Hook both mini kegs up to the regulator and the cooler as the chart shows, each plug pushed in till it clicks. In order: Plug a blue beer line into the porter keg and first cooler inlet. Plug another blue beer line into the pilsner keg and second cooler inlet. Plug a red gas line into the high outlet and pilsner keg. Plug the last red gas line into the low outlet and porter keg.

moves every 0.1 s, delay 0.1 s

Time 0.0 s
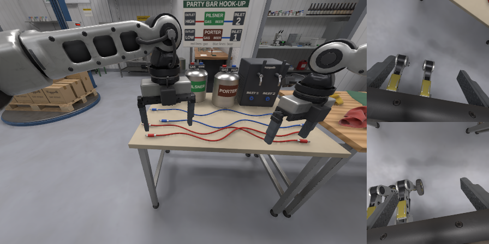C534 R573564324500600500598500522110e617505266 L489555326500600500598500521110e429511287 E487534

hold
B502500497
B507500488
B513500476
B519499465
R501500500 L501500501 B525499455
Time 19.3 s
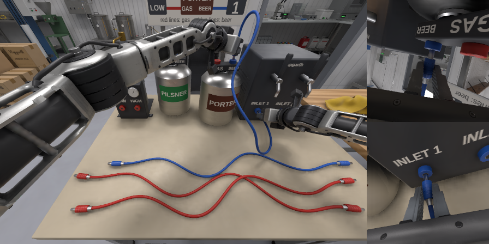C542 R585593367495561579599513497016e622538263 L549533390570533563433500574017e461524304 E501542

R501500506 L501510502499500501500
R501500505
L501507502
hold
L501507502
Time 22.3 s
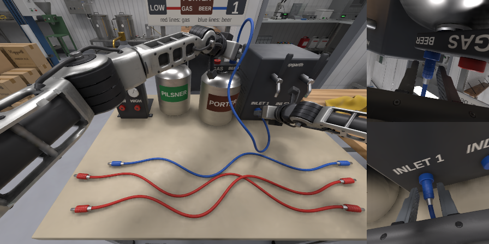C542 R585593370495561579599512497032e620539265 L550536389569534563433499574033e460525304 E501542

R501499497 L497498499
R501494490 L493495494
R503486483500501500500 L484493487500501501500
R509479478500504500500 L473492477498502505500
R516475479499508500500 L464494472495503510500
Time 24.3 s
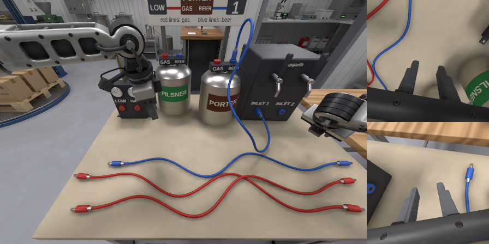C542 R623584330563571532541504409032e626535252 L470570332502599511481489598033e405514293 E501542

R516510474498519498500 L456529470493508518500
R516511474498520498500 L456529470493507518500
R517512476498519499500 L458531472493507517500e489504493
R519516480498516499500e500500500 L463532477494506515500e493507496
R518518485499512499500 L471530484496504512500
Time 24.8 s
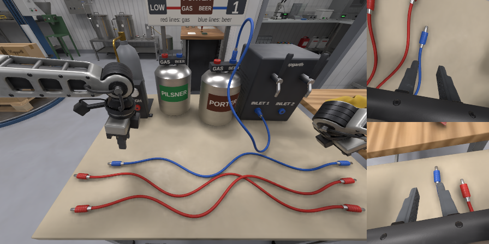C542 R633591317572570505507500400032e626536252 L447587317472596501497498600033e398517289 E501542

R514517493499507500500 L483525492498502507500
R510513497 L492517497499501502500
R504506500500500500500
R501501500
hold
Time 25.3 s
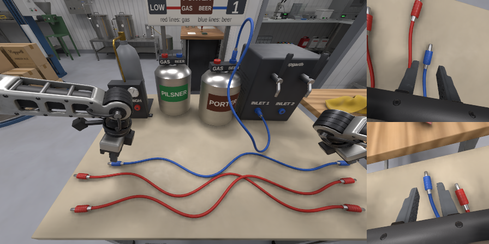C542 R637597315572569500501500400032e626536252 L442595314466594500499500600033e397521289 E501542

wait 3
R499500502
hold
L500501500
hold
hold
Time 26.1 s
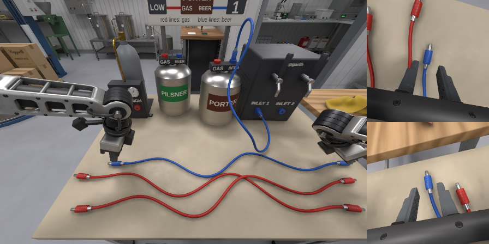C542 R637597315572569500501500400032e626536252 L442595314466594500499500600033e397521289 E501542

R503504500 L499505500
R506508500500500500497 L497511500500500500497
R511515500 L494518500500501500500
R514519500 L493523500
R513519500 L493524500
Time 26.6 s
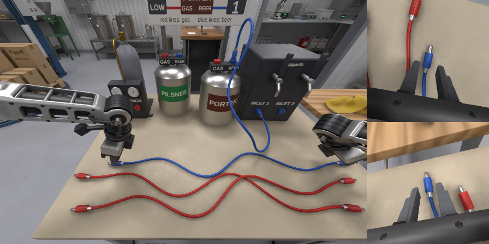C542 R642603315572569500501500400029e626538252 L440602314466594500500500600030e396525289 E501542

R511516500 L494520500
R508511500 L497513500
R505507499 L498508500
L499504500
hold
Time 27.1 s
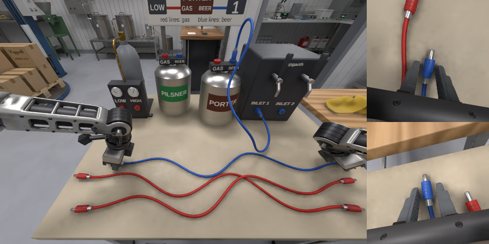C542 R645608315572569500501500400029e625539253 L438609314466594500500500600030e396528289 E501542

hold
R500500500500500500471 L500500500500500500471
hold
hold
hold
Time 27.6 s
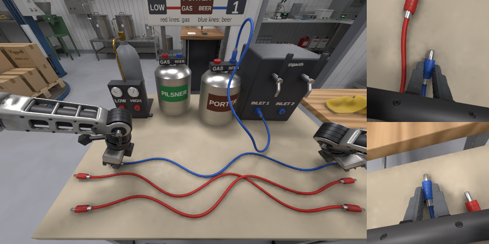C542 R645608315572569500501500400016e625539253 L438609314466594500500500600017e396528289 E501542

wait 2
R498492501 L503492500
R495483501 L506482502
R491476503499496500500 L512470508502498496500
R488474507497492499500 L517461517504496492500e499480497
R487479512496487498500 L521459528506494487500
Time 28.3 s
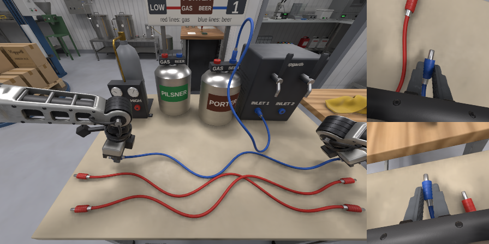C542 R642598317572569503507498400016e626537251 L443597318472596502497497600017e396522288 E501542

R487487517494482497500 L525461538508492482500
R487493519493479497500 L525463543509491480500
R486496519493478497500 L525464544510490479500
R486496519494478498500 L525464544510490479500
R486496519494478498500 L525463544510490479500
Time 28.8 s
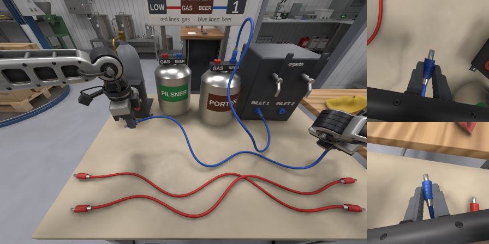C542 R635594326571567521540486409016e626536252 L455578339503599515479486597017e396519287 E501542

R486496518494478498500 L525463544510491479500
R486497518494478498500 L525463545510491479500e508498506
R486497518495478499500 L524462545510490479500e510497507
R485498518495478499500 L524461545511490479500
R485497519494478499500 L524462545511490479500
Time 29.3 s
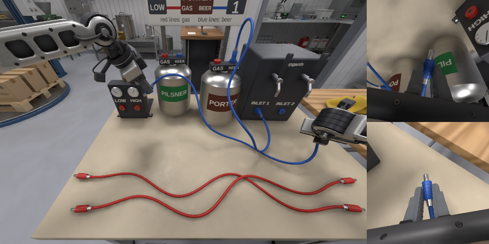C542 R627592336560568542573475436016e626535251 L469557364536586536455482587017e400518290 E501542

R485497520494478499500 L523462546510490478500
R485499518496478498500e500496501 L523461546510490478500
R484501516498478497500e500497500 L523461546510489479500
R483504515500478495500 L523461546510489479500
R483508515502479493500 L523464546510490479500
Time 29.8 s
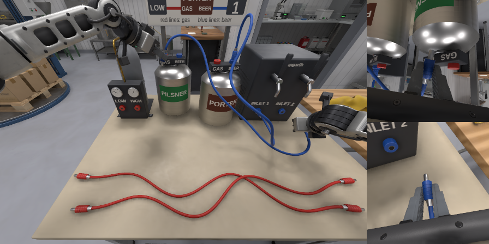C542 R617592347540569561591466477016e626535251 L483533392557555561432491572017e414519299 E501542

R486509521503482494500 L524474545509491482500
R491509526502485495500 L524485542507493485500
R496507524501491497500 L520498531505496491500
R500504518 L514506519502498497500
R501501510 L507505508
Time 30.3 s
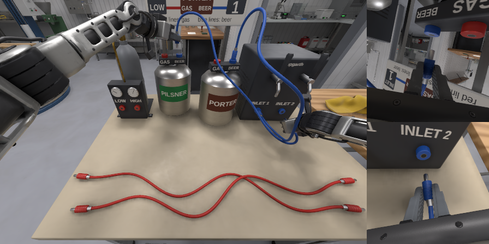C542 R613597359531564571591460496016e624537258 L494527410561535572424500565017e436523305 E501542

hold
R500499500500499499500
L500500500500500499500
hold
hold
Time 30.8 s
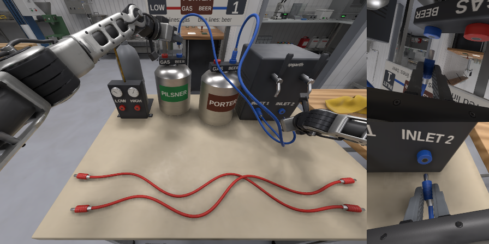C542 R613597360531563571591459497016e624537258 L495527411561534572424500565017e437523305 E501542

hold
hold
hold
hold
hold
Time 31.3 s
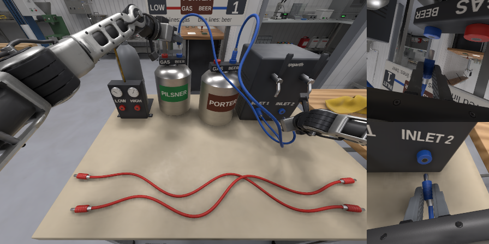C542 R613597360531563571591459497016e624537258 L495527411561534572424500565017e437523305 E501542

hold
hold
R500497503 L500503497
R499493506499499500500 L500507494499500499500
R499490510 L500510495
R500491513499499500500 L500512496499500499500
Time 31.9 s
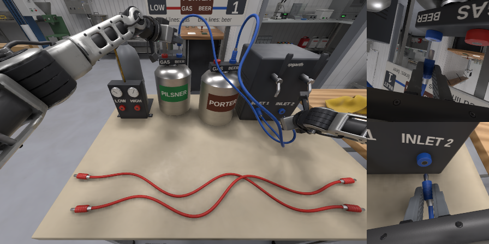C542 R613595361530564571591459498016e623537260 L495529409561535571424501565017e433525305 E501542

R500495513500499500500 L500512498499500499500
R500498511 L500509500
R500500508 L500507500499500500500
R500500505 L500507500
R500500505
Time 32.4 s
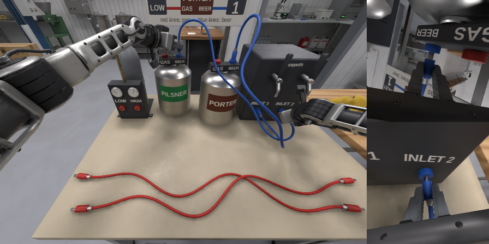C542 R613593367530564570591459499016e621537264 L495534409561534572423502564017e432527305 E501542

hold
hold
hold
hold
R500500505 L500511501
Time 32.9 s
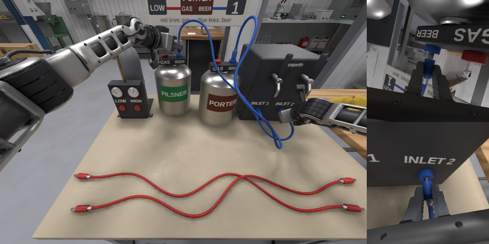C542 R613593367530564570591459498016e621537264 L495534409561534572424502564017e432527305 E501542

R500499509501499500500 L500516501497500502500
R499499512 L500520502496500502500
R499499515502498500500e495499510 L500524503496501503500
R499499517e495497510 L500527503495501503500
R498499516503498500500e496500507 L500529503
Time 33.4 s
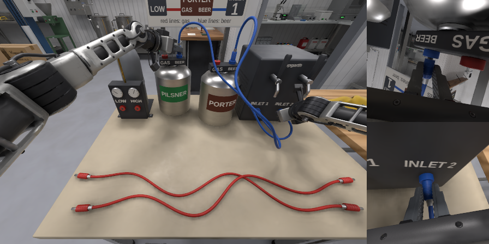C541 R613593370530565570591459499016e620536268 L495537410561534571424501565017e433529306 E501542

L500526503495500503500
R498499514 L500525503
R499499509502499500500 L500516502496500502500
R499499504501499500500 L500506500497500501500
R499499501500500500500 L499501500498500500500
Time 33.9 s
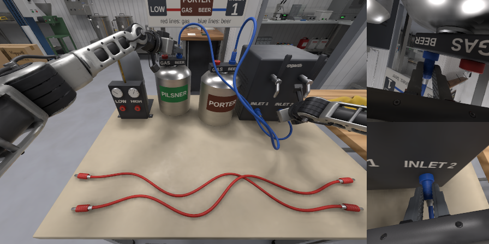C541 R613593370530565570591459499016e620537267 L495537409561534572424501565017e432529306 E501542

R500500499 L500497499499500499500
R500500498 L500496499
hold
hold
L500499499
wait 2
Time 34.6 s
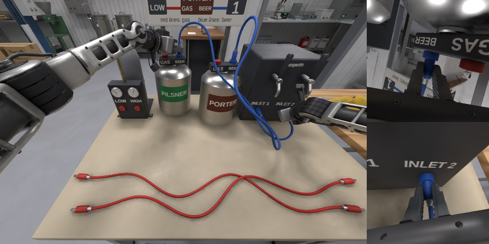C542 R613593369530564571591459499016e620536265 L495537409561534571424502565017e431528304 E501542

hold
L500499499
hold
hold
hold
R500500498500500500516 L500499499500500500516
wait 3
R500499498 L498501499
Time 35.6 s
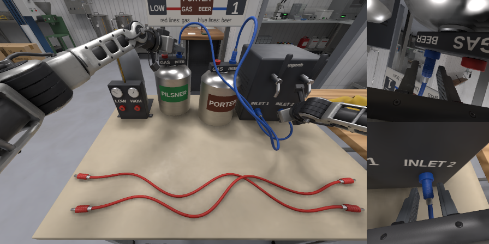C542 R613593368530564571591459499032e621536265 L495536408561534571424502565033e431528305 E501542

R498494493 L494496494
R495487488500501500500 L489492486500500501500
R493478481500504502500 L481493472498502504500
R494473477501507504500 L476500461495504509500
R498473479502511506500 L477509455491506515500
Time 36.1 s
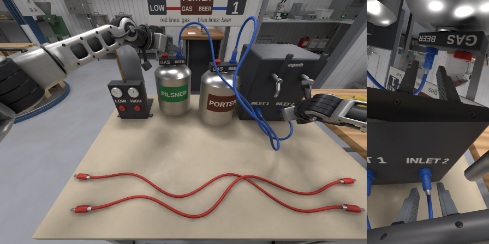C542 R611584360532565569592462493032e624534258 L487534397560541569425499566033e415524300 E501542

R503477484503514507500 L480518454489507519500
R506483486503515508500 L482523455488508521500
R508489485502515509500 L483525455488508522500
R509496482501515510500 L484525453488508522500
R510502477501516510500 L483526452489507522500
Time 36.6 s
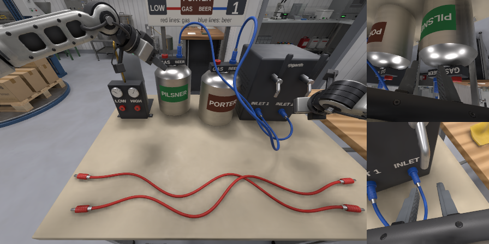C542 R614576351540568562591478466032e626532253 L477546372546574549438487577033e403517293 E501542

R511507473501516510500 L481528450489507523500
R512510471501516510500 L481529449489507523500e492488491
R512511471500516510500 L481528449489507523500
R511510472500516510500 L480527449489506523500
R511510473500516510500 L480527450489506523500
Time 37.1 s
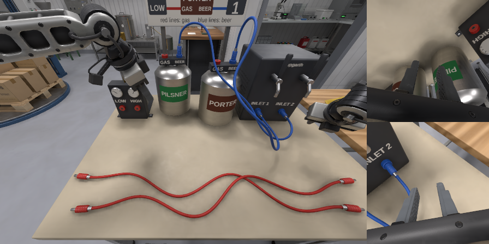C542 R620581335543575550579496439032e628532243 L467561344514595529455480587033e399512288 E501542

R511510473500516510500 L480527450489507523500
R511510473499515511500 L481526451488507523500
R511510474499515511500 L480525451488506523500e509494505
R510510473499516511500 L480525450489506523500
R509510472498516510500 L480524450489506522500
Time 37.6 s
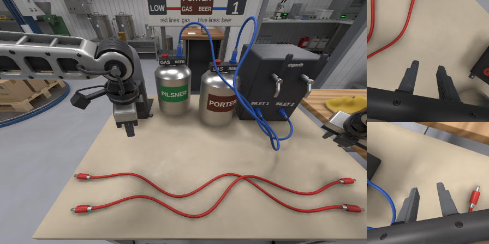C542 R626586320540584536556509418032e629531233 L456575317474596510474483595033e402510290 E501542

R507507471497517509500 L479523449489506522500
R504504471495518508500 L479522449489506522500
R502501471493519507500 L478521449490506521500e520507514
R501501472492519505500 L478522451491506519500e526503514
R502506476492517504500 L477523458492505517500e527505514
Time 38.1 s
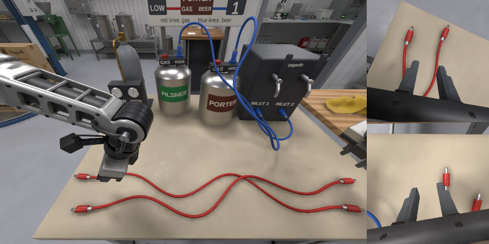C542 R629588304536592514523506403032e629530228 L444588289439579498490494599033e412513297 E501542

R503512482494514504500 L478523467493504514500e522515512
R503516490496508502500 L482520481496503508500e510516507
R503515496498503501500 L488515493498501503500
R502509499 L495508499
R501503500 L499503500
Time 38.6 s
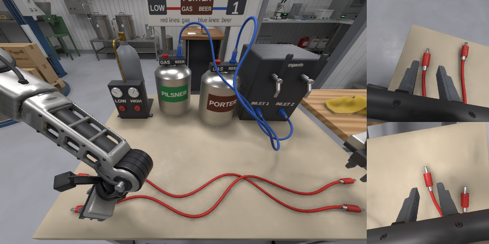C542 R630595299534594503509500400032e629530228 L435597279428569496495500600033e418519300 E501542

hold
hold
R501505500 L498504500
R503511500500500500497 L494508499500500500497
R506518500 L490514499
R508523501500499500500 L487519499
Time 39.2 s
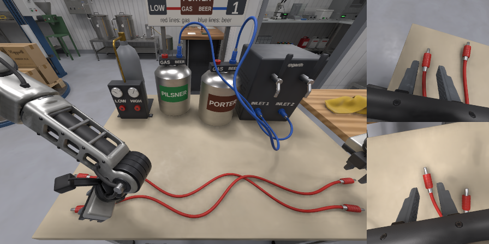C542 R631598299534594503509500400029e629531229 L433600279428570496495500600030e416521300 E501542

R507523501 L487519499
R506520500 L489516499
R504514500 L493511499
R502509500 L496507500
L498503500
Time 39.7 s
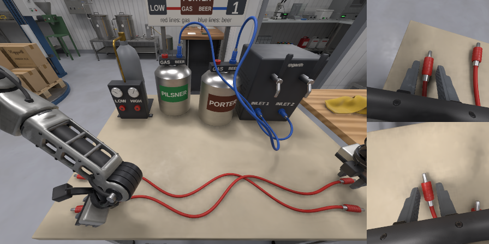C542 R634609299534594503510499401029e629532231 L428608279428570496495500600030e413526299 E501542

hold
L500500500
R500500500501500500471 L500500500500500500470
hold
hold
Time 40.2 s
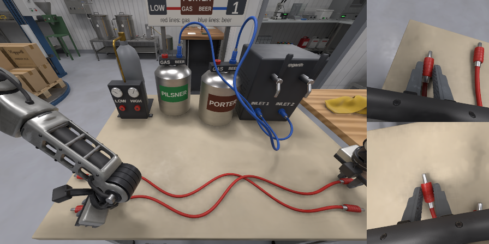C542 R634610299534594504510501401016e629531231 L427609279428570496495500600016e413526299 E501542

hold
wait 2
R497492500 L503492501
R493482500 L506483502
R483471502502501503500 L511475506500503500500
R471464504505503507500 L515471512499506499500
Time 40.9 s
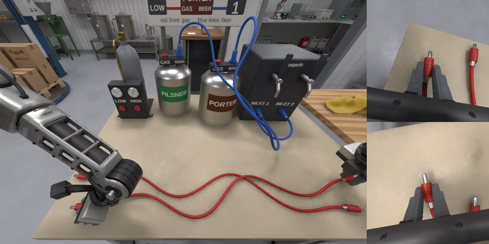C542 R630602300532595505510502400016e629531229 L430602280428570497496500600016e413521299 E501542

R461463507509505512500 L518474519498509498500
R453465510511506515500e501501492 L519480524498512498500
R450467510510506516500e501502497 L518485527498513498500
R449468511510506517500e501501501 L516488527498514498500
R448468511509506516500 L514491526498514498500
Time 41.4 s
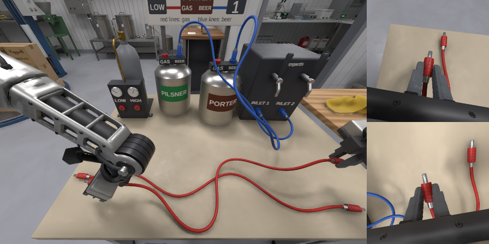C542 R605582304507597521495521402016e629530226 L440591293432572510519504598016e417512298 E501542

R449467510508506515500 L513493525499513498500
R450467509506506515500 L510495524499513498500
R451466509505507514500 L508497524500513498500e502492498
R451466510504507513500 L506498523500513499500
R451467511503507513500 L505498522500513499500
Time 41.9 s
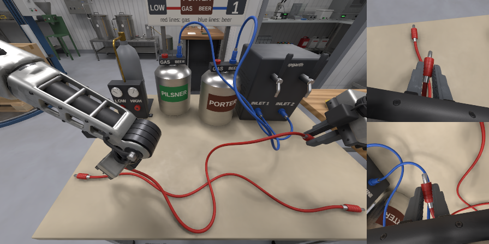C542 R577564309486593532476529407016e629529237 L445588306438574525543505590016e419508298 E501542

R451467511503507513500e494490533 L503499521500512499500
R451467512503507512500e493486534 L502500521500512499500
R450468514504507512500 L502501521500513499500
R450470517504508512500 L502501522501513500500
R451471519504508512500 L502501522501513500500
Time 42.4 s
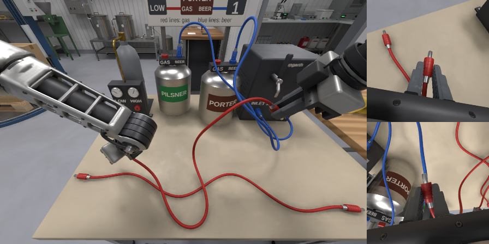C542 R550546317470586541457527414016e624522257 L446589318447575540564504577016e416507296 E501542

R451473522504508513500 L502501522501514500500
R452475527505509513500 L501501521501514500500e487504496
R453477531506509512500 L500502521501514500500e482510495
R456481536506509512500e472488532 L500503521501514500500e482513495
R459484540505509512500e471491530 L500503521501513501500e483513495
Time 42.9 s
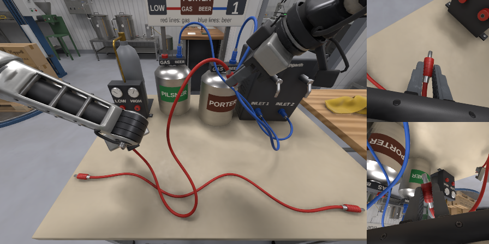C542 R523533332460574554438522424016e610515278 L447590330459574554582504557016e409510294 E501542

R462487544505509512500e470495529 L500502521501513501500e486509495
R465490547506509511500 L500503519501513501500e485508494
R468492550506509510500 L499503518501513501500e487512494
R470493551506509510500 L499503518501512502500e487507494
R472493553506509510500 L499502518501512502500
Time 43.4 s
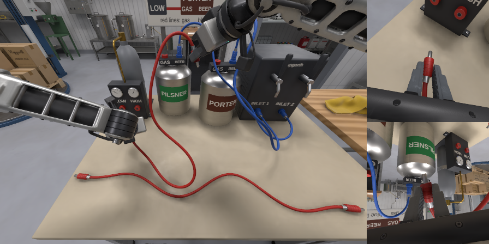C542 R503527358456560567423514437016e591513293 L447591341472572563593505536016e402515291 E501542

R474494554507508510500 L500503518501512502500
R476495554507508509500 L500503517501512501500e490506494
R477496554506509509500 L499503517501512501500e488510493
R477497555506509509500 L499503519501512502500e491510495
R479499554506508509500 L499503520501512502500e493510496
